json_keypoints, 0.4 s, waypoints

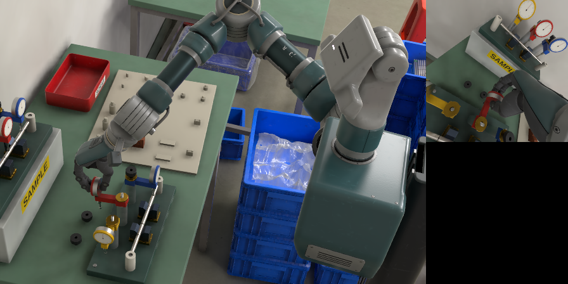R 561 -28 130, -11 -1 -99, 99 11 -11, 13, tips 15 34 124, 24 62 125, 7 63 125, -10 40 66, -22 39 60. Base. Camera 115 884 1183, 16 -73 -67, -95 -29 10
{"arm": {"points": [573.2, -26.3, 249.4, 544.1, -29.7, 131.8, 576.9, -25.9, 128.3], "thumb": [15.2, 34.1, 124.3], "index": [24.1, 62.2, 125.3], "middle": [6.7, 62.5, 125.1], "ring": [-9.8, 40.5, 65.7], "little": [-21.6, 39.0, 59.5]}, "base": [0.0, 0.0, 0.000]}

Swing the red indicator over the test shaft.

{"arm": {"points": [571.7, -27.3, 251.8, 550.1, -29.2, 133.3, 569.9, -27.1, 131.4], "thumb": [16.1, 45.9, 120.4], "index": [22.4, 55.6, 123.3], "middle": [5.5, 55.7, 123.1], "ring": [-9.8, 40.5, 62.7], "little": [-20.6, 39.0, 57.5]}, "base": [-0.1, -0.7, 0.000]}
